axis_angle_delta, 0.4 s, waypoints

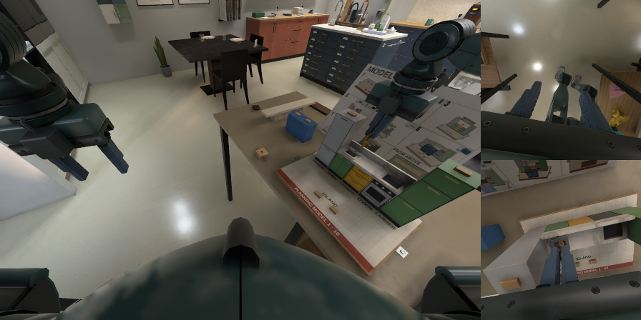R 472 -370 192, 1 0 -100, -87 -49 -1, 5. L 306 268 228, 1 0 -100, 25 -97 0, 62. Base. Head 0 47. Camera 109 0 466, 68 0 -73, 0 -100 0

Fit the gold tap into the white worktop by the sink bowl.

right position: 0.8 0.3 -2.3; rotation: 0.00 0.00 1.00 0.5; gripper: 0.0
left position: 0.0 0.0 0.0
base: 0.0 0.0 0.0
